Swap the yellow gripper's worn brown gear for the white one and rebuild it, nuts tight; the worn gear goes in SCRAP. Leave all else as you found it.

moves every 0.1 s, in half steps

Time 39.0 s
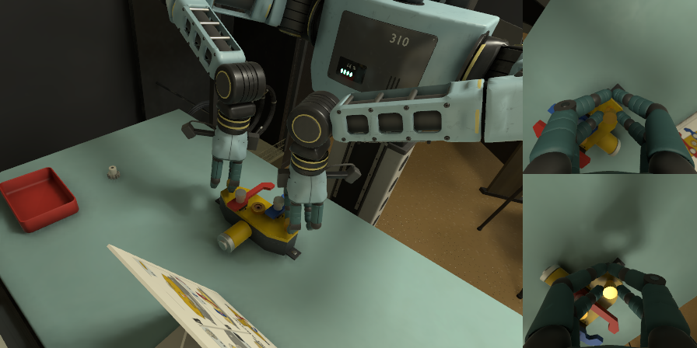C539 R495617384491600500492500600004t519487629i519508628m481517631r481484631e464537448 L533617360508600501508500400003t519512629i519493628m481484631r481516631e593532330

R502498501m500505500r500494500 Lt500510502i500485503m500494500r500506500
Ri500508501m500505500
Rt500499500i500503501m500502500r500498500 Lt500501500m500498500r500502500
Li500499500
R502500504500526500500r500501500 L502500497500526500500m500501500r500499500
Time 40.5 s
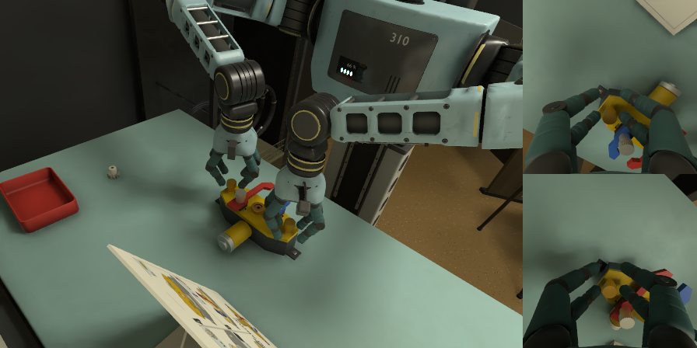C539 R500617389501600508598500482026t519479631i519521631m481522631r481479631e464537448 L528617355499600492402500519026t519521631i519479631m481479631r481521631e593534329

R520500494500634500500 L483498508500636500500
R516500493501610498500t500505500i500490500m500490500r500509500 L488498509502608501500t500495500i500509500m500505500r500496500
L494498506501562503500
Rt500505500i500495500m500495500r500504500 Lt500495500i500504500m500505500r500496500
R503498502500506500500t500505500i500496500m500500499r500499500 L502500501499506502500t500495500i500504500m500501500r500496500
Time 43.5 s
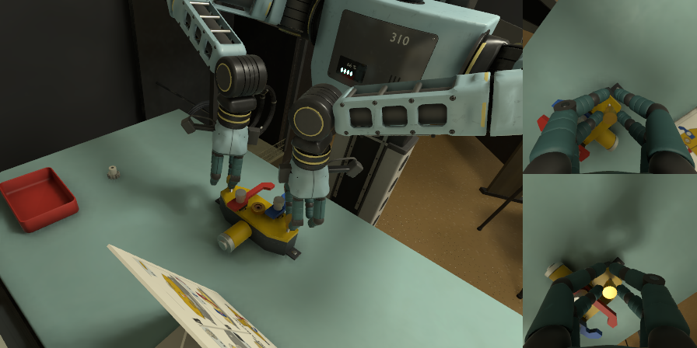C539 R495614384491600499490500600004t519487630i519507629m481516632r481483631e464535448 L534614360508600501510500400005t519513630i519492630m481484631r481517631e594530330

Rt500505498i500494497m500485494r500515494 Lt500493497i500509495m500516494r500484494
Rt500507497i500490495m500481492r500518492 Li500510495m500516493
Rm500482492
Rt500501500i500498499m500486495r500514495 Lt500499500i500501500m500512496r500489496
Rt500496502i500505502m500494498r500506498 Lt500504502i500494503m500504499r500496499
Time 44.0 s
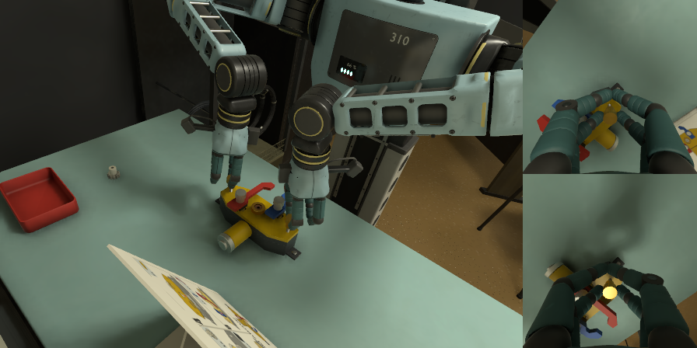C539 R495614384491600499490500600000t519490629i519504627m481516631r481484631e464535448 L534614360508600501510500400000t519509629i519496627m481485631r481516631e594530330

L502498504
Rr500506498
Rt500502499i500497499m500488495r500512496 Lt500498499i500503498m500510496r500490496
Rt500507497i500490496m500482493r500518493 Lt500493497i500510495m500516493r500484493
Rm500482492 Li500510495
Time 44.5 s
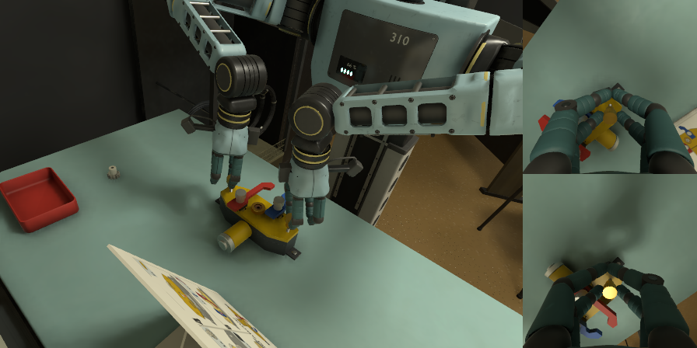C539 R495614384491600499490500600000t519490629i519503627m481516631r481484631e464535448 L534614360508600501510500400000t519509629i519496627m481485631r481516631e593530330

hold
Rt500498501i500503501m500491497r500508497 Lt500503501i500497501m500506498r500494498
Rt500496501i500506502m500494498r500506498 Lt500504502i500494503m500504499r500497499
Ri500505502r500506498 Li500494502r500496499
Rt500500501i500501500m500490497r500509497 Lt500501500i500499500m500507497r500493498
Rt500505498i500493497m500484494r500515494 Lt500495498i500507497m500514495r500486495
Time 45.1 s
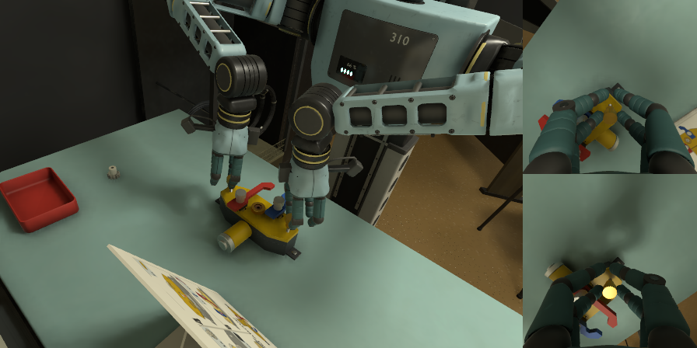C539 R495614384491600499490500600003t519488630i519507629m481516631r481483631e464535448 L534614360508600501510500400004t519512630i519492629m481484631r481517631e593530330

Rt500507497i500490495m500482492r500518493 Lt500493496i500510495m500516493r500484493
Lt500494497
Rt500501500i500499499m500487495r500513495 Lr500484494
Rt500496502i500505502m500494498r500506498 Lt500504502i500496502m500505498r500495499
Lt500505502i500494503m500504499r500497499
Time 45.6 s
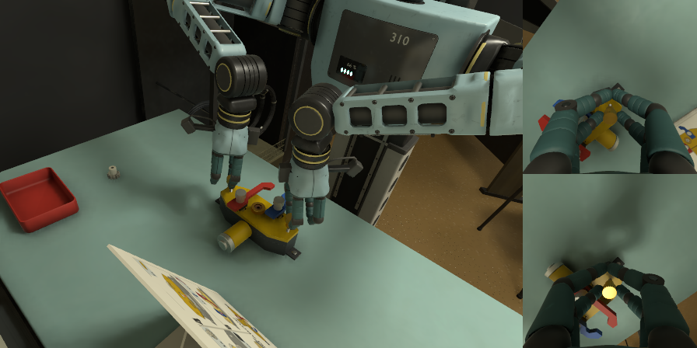C539 R495614384491600499490500600000t519489629i519505628m481516631r481483631e464535448 L534614360508600501510500400000t519510629i519495628m481484631r481517631e593530330

Rt500498500i500502501m500492497r500508497 Lm500504499r500496499
Rt500504499i500495498m500486495r500515495 Lt500499500i500501500m500509497r500491497
R496496507499500497500t500506498i500492497m500484494r500516494 L508498495t500494498i500508497m500514495r500486495
R488496516t500504498i500494497m500485494r500515494 L517498487501500498500t500495498i500507497m500513495r500487495
R473498528t500500499i500499500m500488496r500512496 L532500475i500504498m500512496r500488496
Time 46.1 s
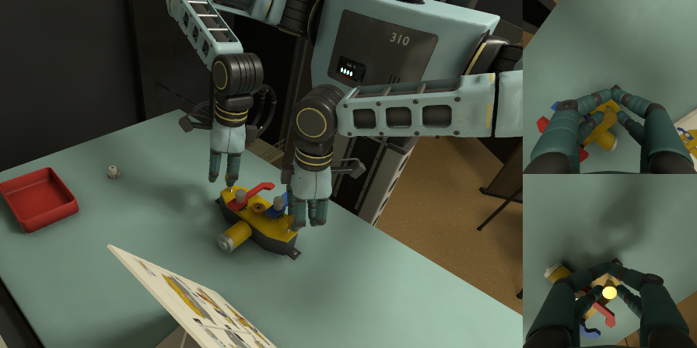C539 R493614386492600499490500600000t519490629i519503627m481515631r481484631e464535450 L535614359509600501510500400000t519509629i519496628m481485631r481517631e595530330

R460502539t500496501i500505502m500494498r500506498 L545504465t500501500i500500499m500509496r500490496
R451514545 L552514457t500504502i500495502m500504499r500496499
R449528548t500498501i500503501m500493497r500507497 L556528455i500495502
R456546541t500503499i500496498m500487495r500512495 L547546461t500501500i500499500m500508497r500493497
R468560532r500513495 L537560471t500497498i500504498m500511496r500489496
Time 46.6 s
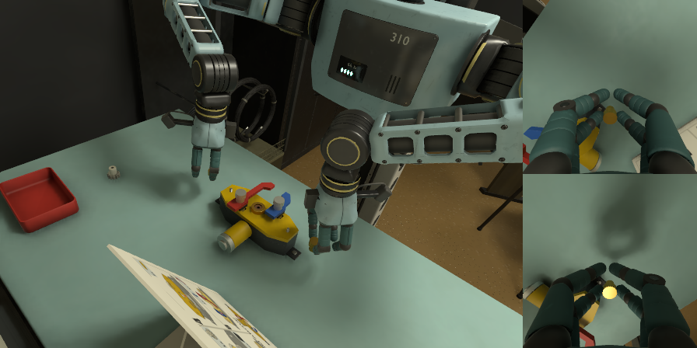C539 R483620395492600499490500600000t519489629i519505628m481516631r481484631e461539462 L545620350509600502510501400003t519512630i519492629m481484631r481517631e606532326

R482562517 L522562483
R494558510r500512496 L511558493t500498499i500503499
R500540504 L504542500t500499500m500510496
R501524503 L503524502
R502510501500498500500t500499501i500502501m500491497r500509497 L503510502499496502500t500502500i500498500m500507497r500493497
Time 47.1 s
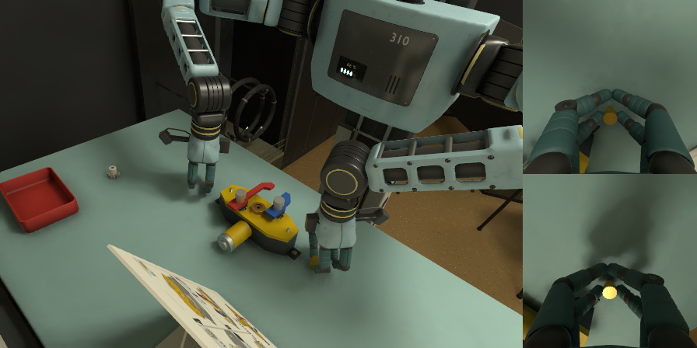C539 R481630396492600499490500600000t519490629i519504627m481516631r481484631e461543462 L547630349509600502510501400000t519510629i519495628m481485631r481517631e605537325

R503502499500494500500t500493502i500511503m500499499r500501499 L503502502499494502500t500508502i500490502m500500499r500500499
R503500499500496500500t500488502i500517503m500506500r500495500 L502500501t500512502i500483503m500494500r500505500
R502498501499502502500i500517503m500507500r500493500e501494494 L502500501500502500500t500511502i500484503m500493500r500506500
Rt500493501m500507500r500493500 Lm500493501r500506501
R502498501500504500500m500504500r500497500 L502498501500504500500m500496501r500503501
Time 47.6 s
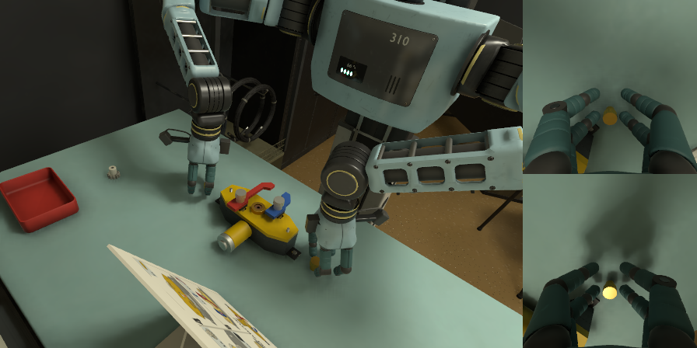C539 R481630396492600499489500599027t519478631i519521631m481522631r481478631e461543462 L547630349509600501511501401027t519522631i519479631m481478631r481522631e605538325

Rt500499500i500502500 Lm500499500
hold
hold
R502492501499500502500 L502490501t500510500i500490500m500490500r500509500
R500482500 L500478500t500521500i500478500m500478500r500521500e501484503
R500468500499496502500 L499460502499506502500t500521500i500479500m500479500r500521500
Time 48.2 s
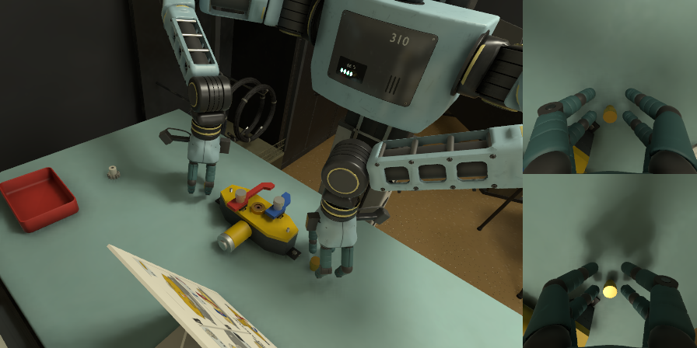C539 R481629396492600499490500600030t519477631i519523631m481524631r481477631e461542462 L547628348509600501510500400047t519532631i519469631m481469631r481531632e606537325

R497456501499488502500i500499500m500498500r500501500 L495444504497514501500t500513500
R496452500501466503500t500504499i500494498m500493498r500506498 L486426510500530500500r500507499
R492452497500442504500t500501500i500499500m500499500r500501500 L477418514500548500500
R489456495500420504500t500503499i500495499m500495499r500505499 L466422521500558500500
R489456495497406505500t500500501i500501501m500501501r500499501e503484525 L458432526500560500500
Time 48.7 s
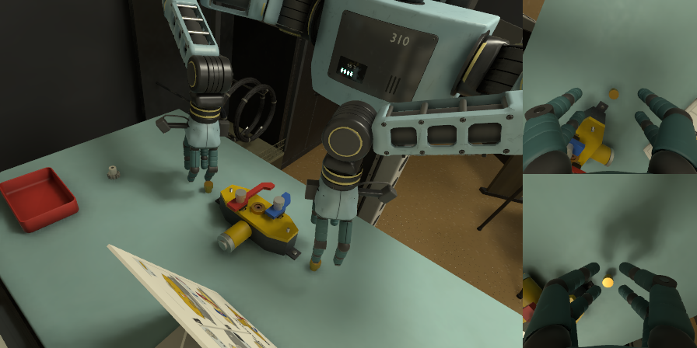C539 R480619395490599496461500592025t519479631i519520630m481520631r481480630e461539466 L544613350508600498485500401074t519545631i519455631m481455631r481545631e605530326

R488458497497400505500 L448456534501552503500
R489460498495402504500 L443476540503546507500
R493466500498418503500m500501500 L439492545503540507500
R497474501499440502500 L438498547505536508500
R500484500499464502500 L439500549505534508500
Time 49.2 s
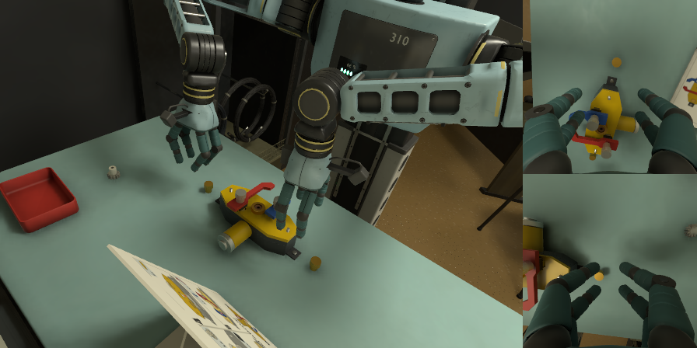C539 R477611395493599488413500549025t519479631i519521631m481521631r481479631e462537473 L531608359505600498452500413074t519545631i519455631m481455631r481545631e595529330

L442500549505532508500
R502498501 L453500542503528507500
L465500530503522507500
L482500517
hold
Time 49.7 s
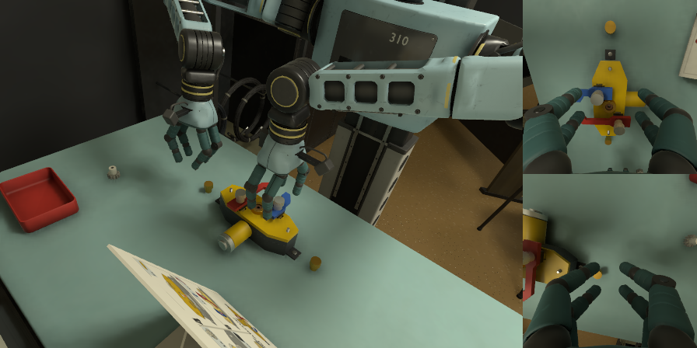C539 R477611395494599487409500542025t519479632i519521631m481521631r481479631e462538474 L520608367501600500436500424074t519545631i519455631m481455631r481545631e586531334

L501500503
hold
hold
L503506499
L503514499
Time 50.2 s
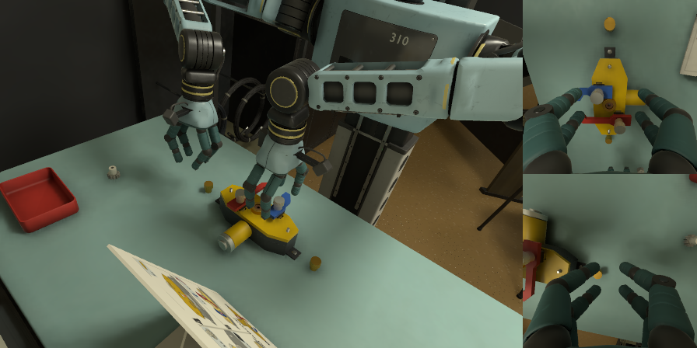C539 R477611395494599487409500543025t519479632i519521631m481521631r481479631e462538474 L520609367500600500435500424074t519545631i519455631m481455631r481545631e586532334

L503528499
L503540499
L504548500e489516503
L504550500
L504544500
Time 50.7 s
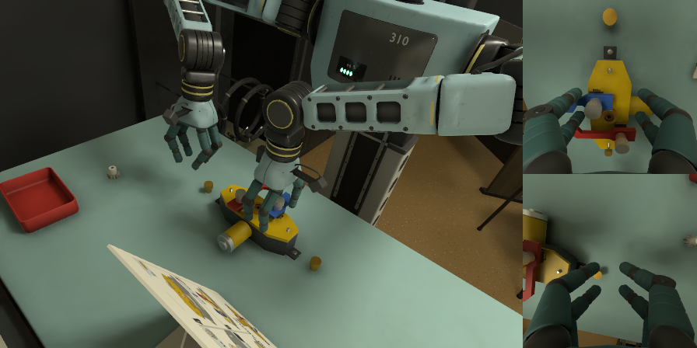C539 R477611395494599487410500543025t519479632i519521631m481521631r481479631e462538474 L520618367500600500435500424074t519545631i519455631m481455631r481545631e584535334

L502536501
L503526502
L503516499i500501500m500501500r500499500
L503510499t500495500i500508500m500508500r500492500
L503508499t500489499i500517499m500517499r500483499
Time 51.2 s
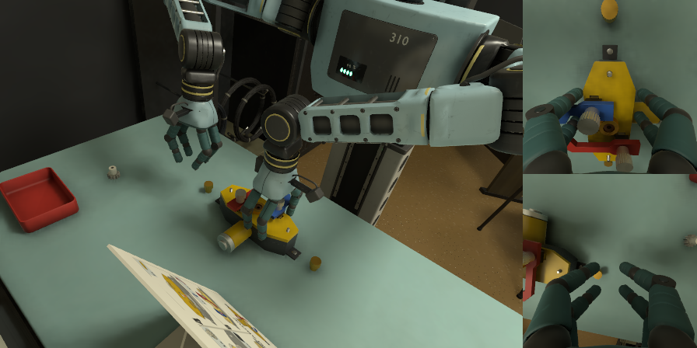C539 R477611395494599487410500543025t519479632i519521631m481521631r481479631e462538474 L520623367500600500435500424068t519543631i519458631m481458631r481542631e583538334

Lt500499500i500499500m500499500r500501500
L503504499t500503500r500503500
Lt500493500i500510500m500510500r500490500
Lt500474496i500537492m500537492r500463492
Lt500460488i500557476m500557476r500443476
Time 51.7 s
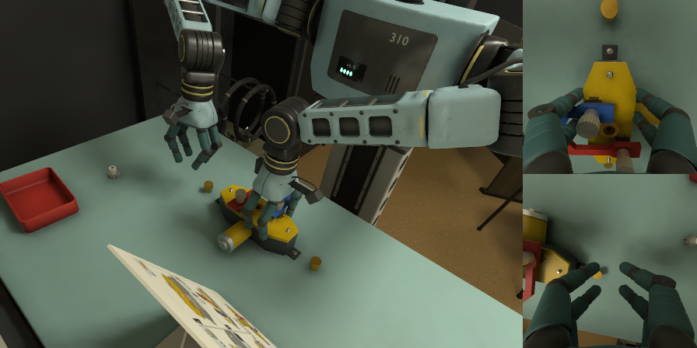C539 R477611395494599487410500543025t519479632i519521631m481521631r481479631e462538474 L520624367500600500435500424063t519539631i519460631m481460631r481539631e583538334

Lt500456484i500562467m500562467r500439467
Lt500461486i500558472m500558472r500443472
L501500498t500466490i500553478m500553478r500449478
L499500497t500470492i500548483m500548483r500454483
Lt500473494i500544486m500544486r500458486
Lt500475495i500542488m500542488r500461488
Lt500476495i500540489m500540489r500463489
Lt500477496i500539490m500539490r500464490
Li500538490m500538490
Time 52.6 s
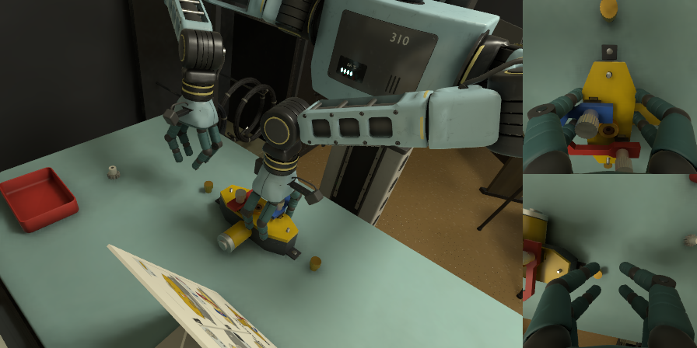C539 R477611395494599487410500543025t519479632i519521631m481521631r481479631e462538474 L520624367500600500435500424063t519539630i519459631m481459631r481539631e583538334

Li500537491m500537491r500465491
L501498498t500478496
L501496498501500503500
L501494498
L501492498502500504500
L501490498
L501490498
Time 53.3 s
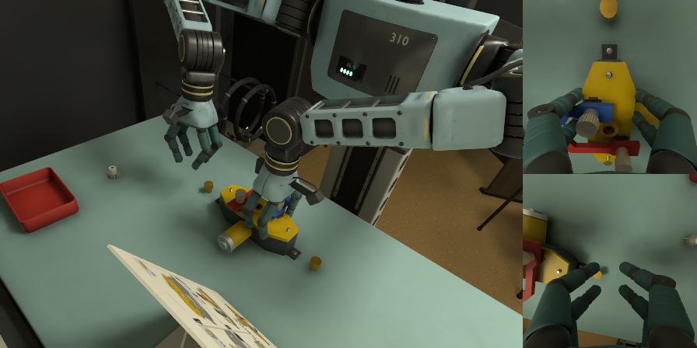C539 R477611395494599487410500543025t519479632i519521631m481521631r481479631e462538474 L520623367499600502435501424063t519539630i519459631m481459631r481539631e584538334

L501488498501500503500
L503486499
L503484499
L503484499
L502484501
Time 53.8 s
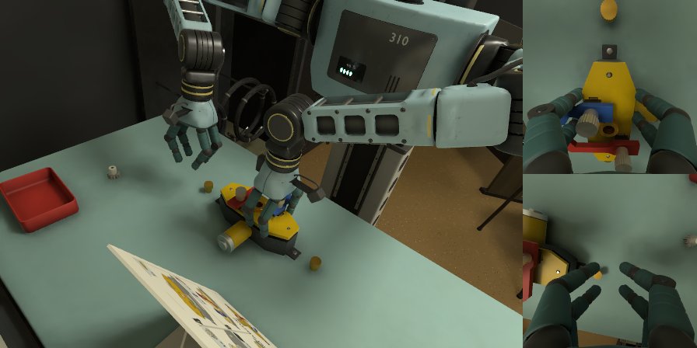C539 R477611395494599487410500543025t519479632i519521631m481521631r481479631e462538474 L520621367498600502435500424063t519539630i519459631m481459631r481539631e584537333

L502484501
L502482501
L504480500
L504476500m500538490
L503468502
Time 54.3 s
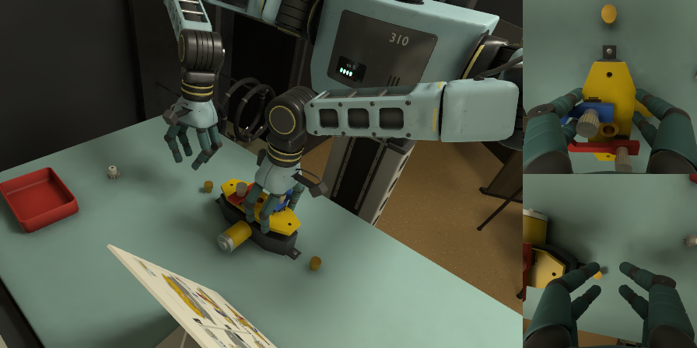C539 R477611395494599487410500543025t519479632i519521631m481521631r481479631e462538474 L520618367498600501435500424063t519539630i519459631m481459631r481539631e585536333

L503464502
L503464502
L503474502
L503484502
hold
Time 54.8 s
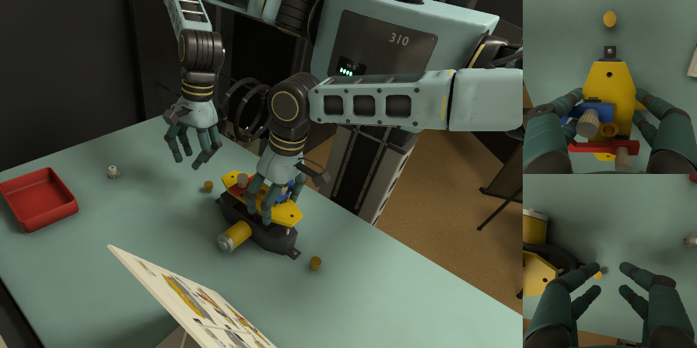C539 R477611395494599487410500543025t519479632i519521631m481521631r481479631e462538474 L520613367498600501435500424063t519539630i519459631m481459631r481539631e586533333

hold
hold
R504498500 L515496491
R507496497 L531494477503502502500
R518496490497500501500 L552492457
R531496479493500503500 L572492441
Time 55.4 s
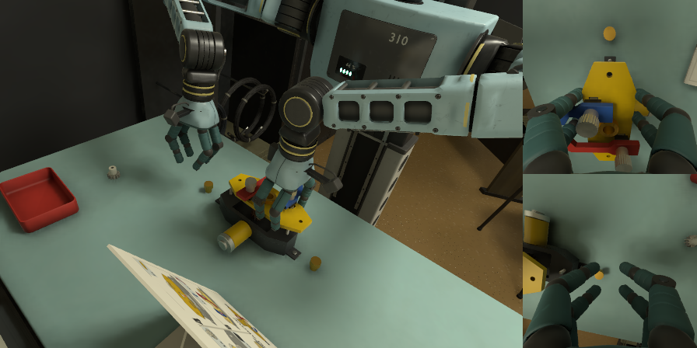C539 R478611394494599487410500543025t519479632i519521631m481521631r481479631e462537473 L526613362498600503435500424063t519539630i519459631m481459631r481539631e591533330

R553498467487500506500 L583492431
R571498454480500509500e501486449 L589490428
R582498447477500511500 L589490428e602498479
R586498445477500511500 L589490428e605498485
R589498444475500510500 L586490429e603500493
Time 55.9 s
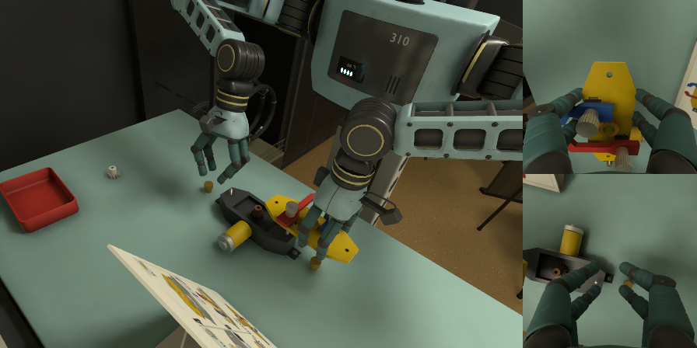C539 R493610383486595473410499543025t519479632i519521631m481521631r481479631e462535461 L544611346497600503435500424063t519539630i519459631m481459631r481539631e613532324

R590498442475500510500 L584492432
R589498444475500510500 L570492444
R585500447476498509500 L551492459
R568508458479498508500 L531494477
R549514469484500507500
